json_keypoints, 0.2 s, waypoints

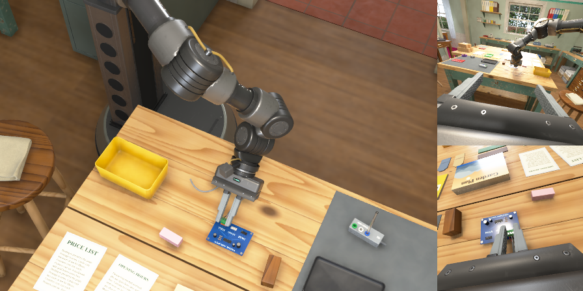R 523 -572 894, -1 -74 -68, -100 0 1, 14. L 503 59 1117, 16 -98 -14, -98 -15 -10, 110. Camera 803 -1188 2256, -24 49 -84, 90 44 0
{"right": {"points": [524.1, -483.2, 974.9, 540.4, -571.6, 893.6, 506.0, -571.5, 893.8]}, "left": {"points": [484.3, 176.3, 1133.4, 439.5, 49.5, 1110.2, 567.4, 68.6, 1122.9]}}

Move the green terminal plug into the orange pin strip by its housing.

{"right": {"points": [524.2, -483.9, 966.9, 533.5, -571.6, 884.8, 513.1, -571.6, 885.0]}, "left": {"points": [485.4, 175.5, 1133.1, 440.5, 48.7, 1109.8, 568.5, 67.8, 1122.4]}}
